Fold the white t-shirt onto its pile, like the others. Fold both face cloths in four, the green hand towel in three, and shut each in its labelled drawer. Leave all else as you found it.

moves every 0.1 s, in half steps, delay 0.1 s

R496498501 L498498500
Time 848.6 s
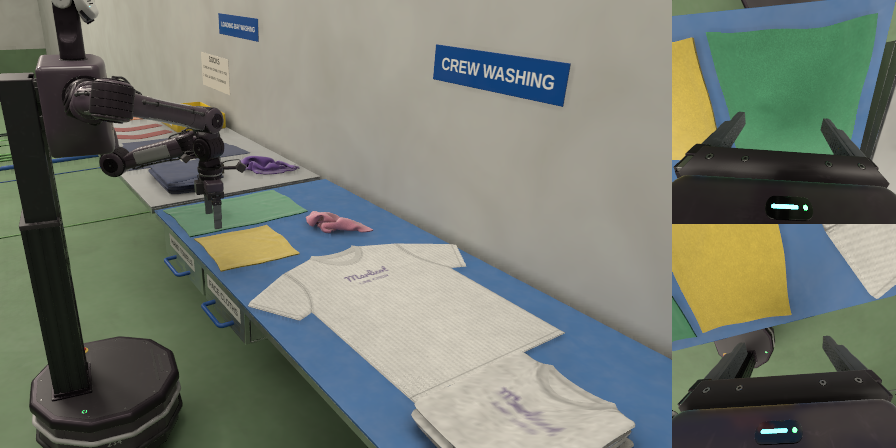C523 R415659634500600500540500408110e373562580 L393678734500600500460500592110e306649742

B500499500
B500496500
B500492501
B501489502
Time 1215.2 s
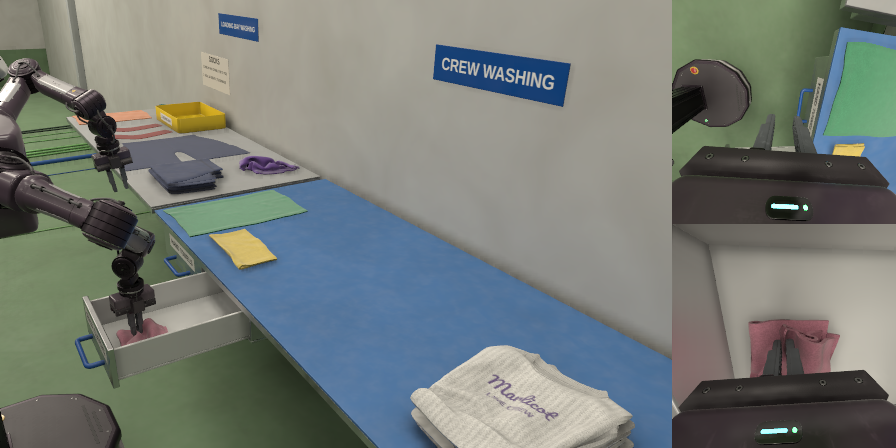C523 R365727591500600500577500564006e382618530 L327659696512599508583486555025e253572720

R498486498
R493484497502500498500
R491486494503502495500
R488490492503504495500
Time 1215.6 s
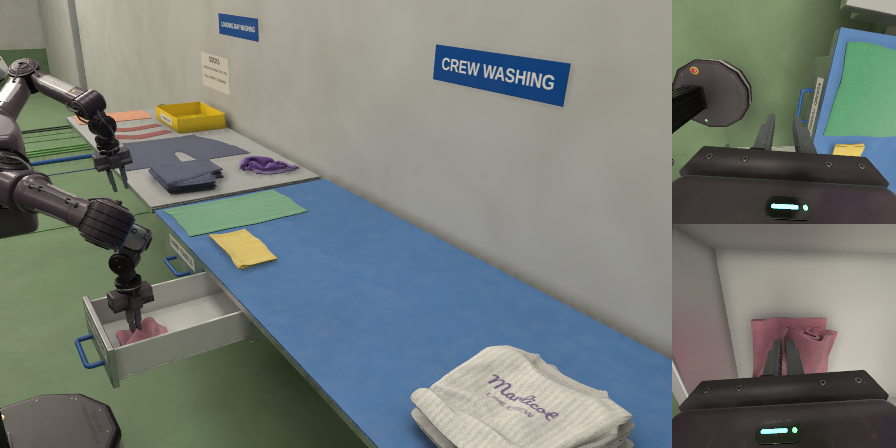C523 R365725591502600501577498563006e382617528 L327659696512599508583486555025e253572720

R486494490503504495500
R484496489503504495500
R482498489503504495500
R484498489505504495500
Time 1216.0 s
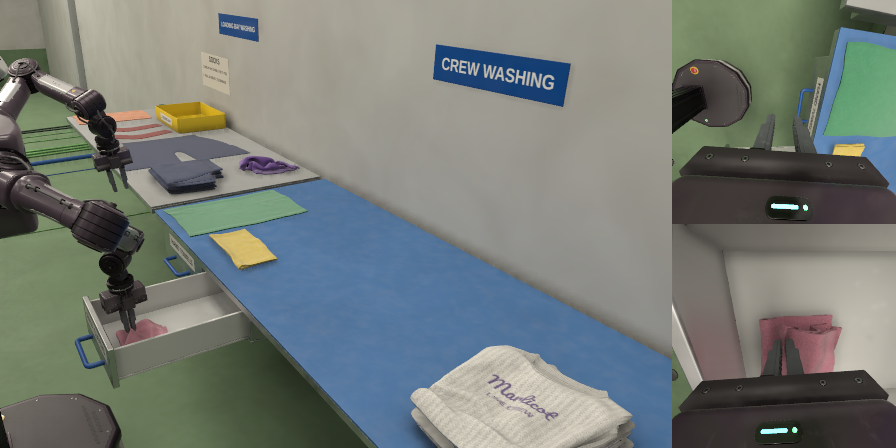C523 R362723589506600504579493561006e380617525 L327659696512599508583486555025e253572720

R486500488505504495500
R486502488503504495500
R488504492503502495500
R493504493
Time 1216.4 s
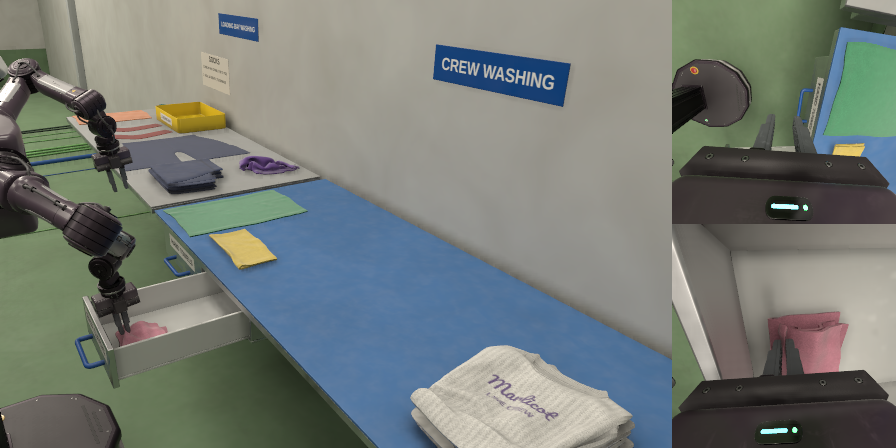C523 R359724586510599507581488558006e377618520 L327659696512599508583486555025e253572720

R495502497
hold
hold
R498498500500502500500
hold
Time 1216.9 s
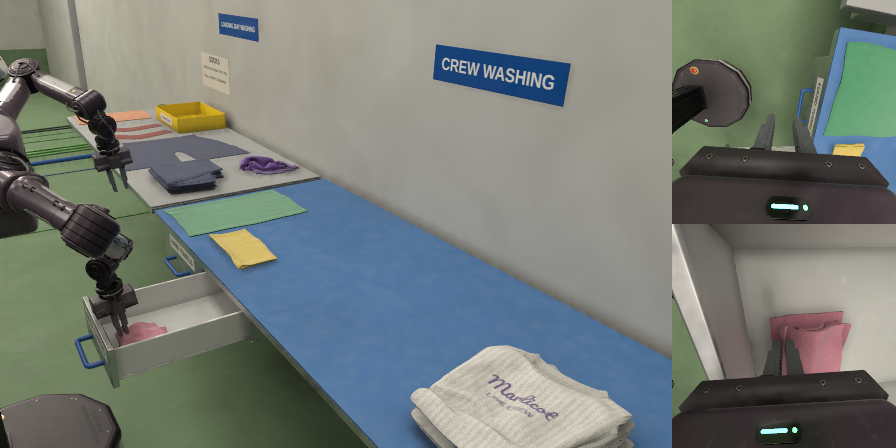C523 R358724586510599507581488558006e377618520 L327659696512599508583486555025e253572720

hold
hold
R500500498500500500524
hold
hold
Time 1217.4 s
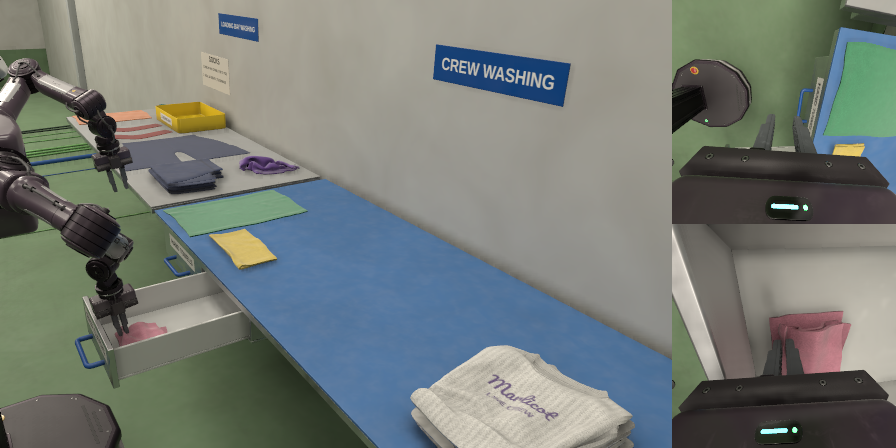C523 R358724586510599507581488557006e377618520 L327659696512599508583486554025e253572720

R498498500
hold
hold
hold
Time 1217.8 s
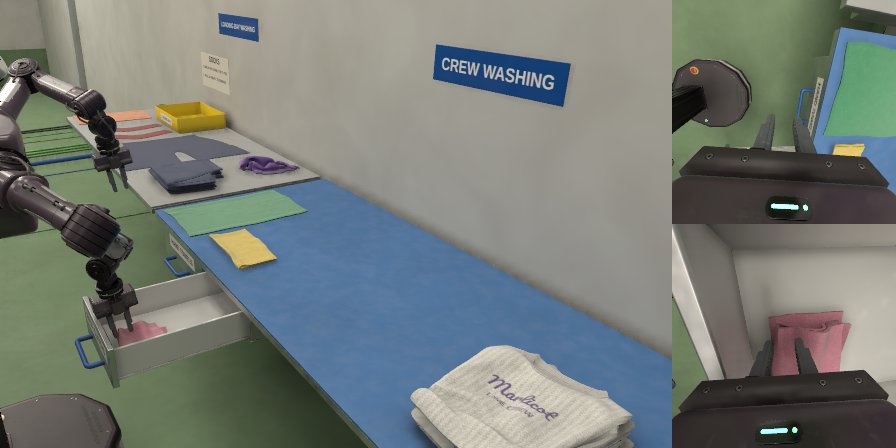C523 R358724586510599507581488557030e377618520 L327659696512599508583486555025e253572720

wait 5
R498494498
R498480498e502488500
R498462498
R498448500498502502500
R504440499498504502500
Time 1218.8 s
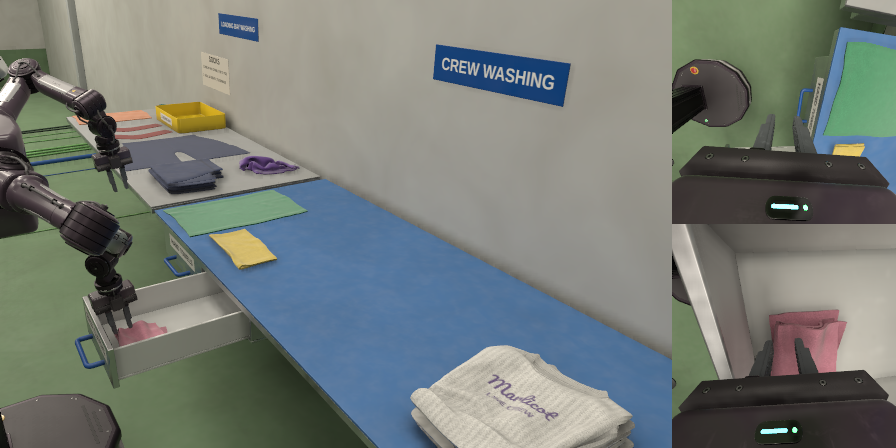C523 R358720586510599507581488557030e376615519 L327659696512599508583486555025e253572720

R513438502500508500500
R519438507500512500500
R524442510500512500500
R529446513500516502500
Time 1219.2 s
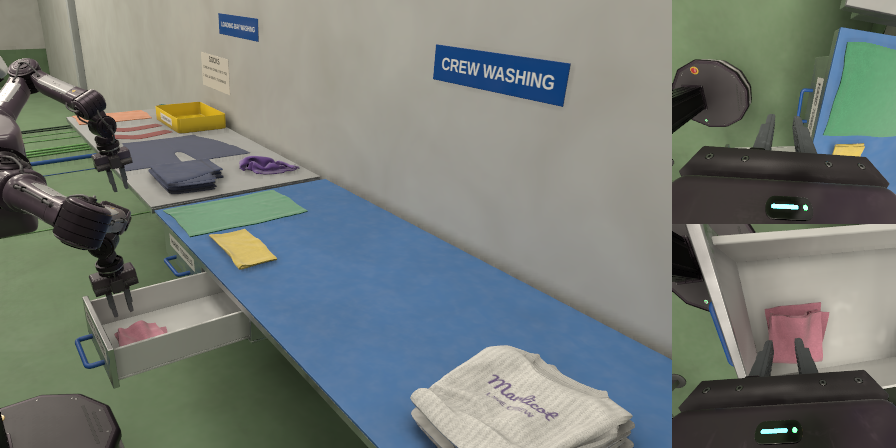C523 R361706586509599506584489553030e375611516 L327659696512599508583486554025e253572720

R531450515502520502500
R536452518502524502500
R539456524502526502500
R539462524502524502500
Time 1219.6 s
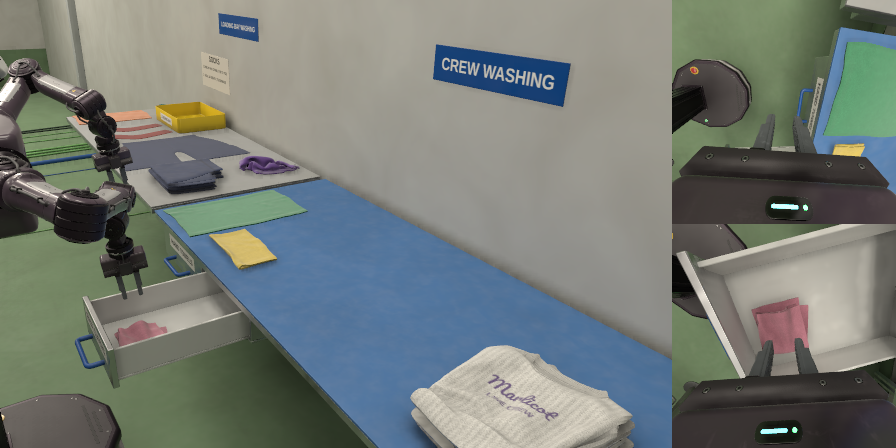C523 R369694590509599506593490537030e376607517 L327659696512599508583486554025e253572720

R530472519500518500500e514484520 Le504500499
R519482513500510500500
R507492507
hold
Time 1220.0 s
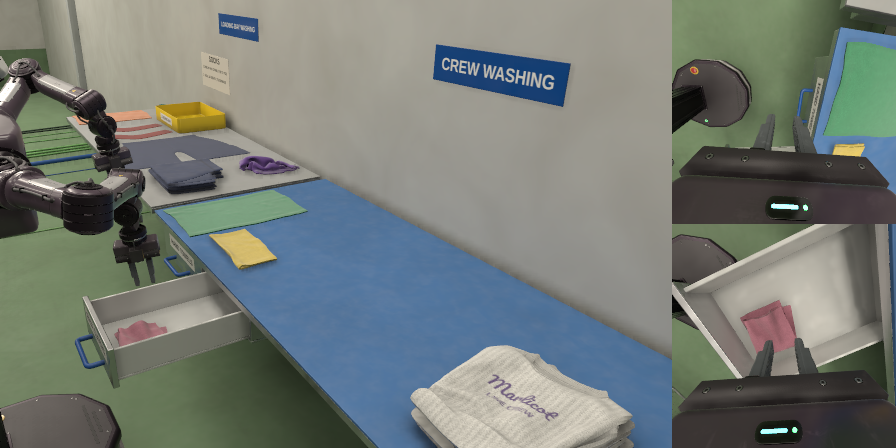C523 R376688594509599506596490525030e377605519 L327659696512599508583486554025e253572720

hold
hold
hold
R508494511502508500520
R516488524502516500500e514486524
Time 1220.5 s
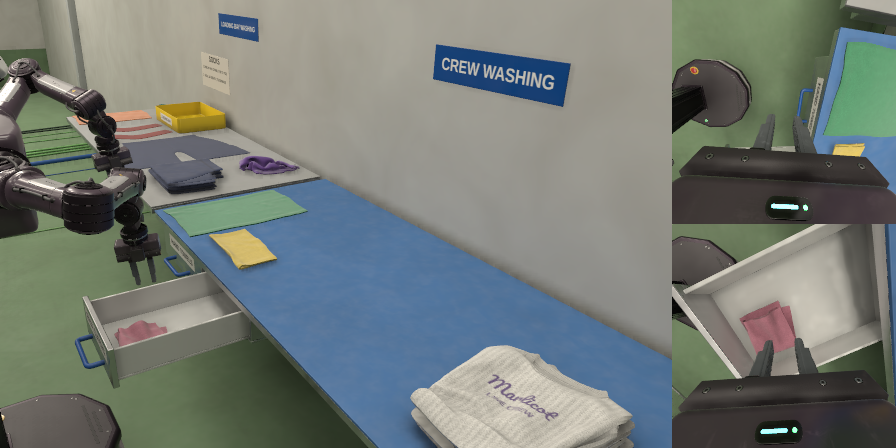C523 R375688594509599506596490526030e377605519 L327659696512599508583486555025e253572720

R525484536504522499500e519472539
R531480547504528499500e523464549
R533478551504530501500e521460551
R534480553506530501500e517466550
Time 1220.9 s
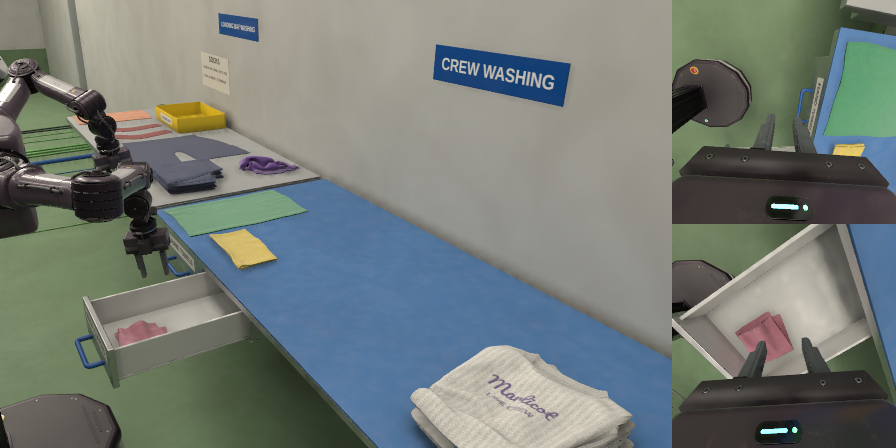C523 R382685604510599507599490506050e382597530 L327659696512599508583486555025e253572720

R534482553506530499500
R534484553504530499500
R534486555504530499500
R534488557506530499500
